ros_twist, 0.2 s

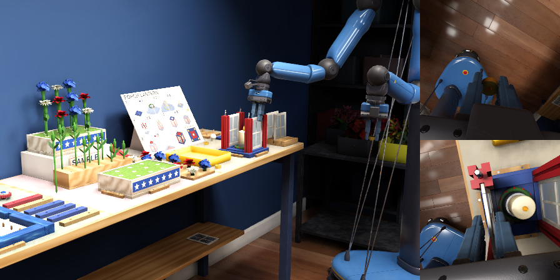R 646 -143 1003, 20 16 -97, 63 -78 0, 18. L 387 371 1008, 6 2 -100, 83 -55 3, 23. Base. Camera 1514 2177 1425, -27 -94 -21, -96 27 0

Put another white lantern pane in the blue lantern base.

right_twist: {linear: {x: 0.001, y: -0.002, z: 0.001}, angular: {x: 0.00, y: 0.00, z: 0.00}}
right_gripper: {position: 0.018}
left_twist: {linear: {x: 0.000, y: 0.000, z: 0.000}, angular: {x: 0.00, y: 0.00, z: 0.00}}
left_gripper: {position: 0.000}
cmd_vel: {linear: {x: 0.000, y: 0.000}, angular: {z: 0.00}}
